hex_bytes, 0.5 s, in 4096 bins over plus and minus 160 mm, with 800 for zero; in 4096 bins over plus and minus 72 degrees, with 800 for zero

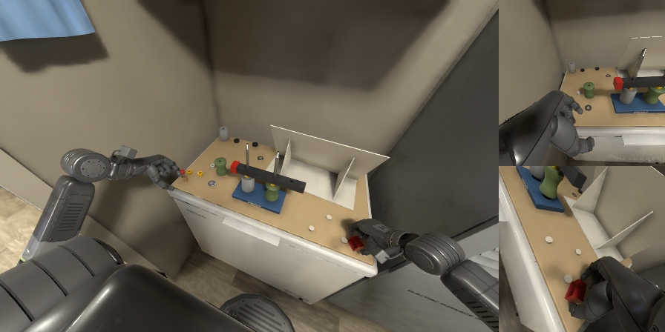R 374 588 232, 0 100 0, -16 0 99, 32, tips 15 14 125, 15 79 125, 6 43 74, -10 40 66, -22 39 59. L -252 422 370, 50 86 -3, -7 0 -100, 33, tips 15 -14 124, 15 -79 125, 6 -43 74, -10 -40 66, -22 -39 60. Base. Head 23 44. Camera 1482, 0 70 72, 100 0 0

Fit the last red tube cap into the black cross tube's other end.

8047FC845800800800C3A80187280080079A800800800800800800800800800800800800800800800800A8B800800800800800800800800800800800800800800800800800800800800
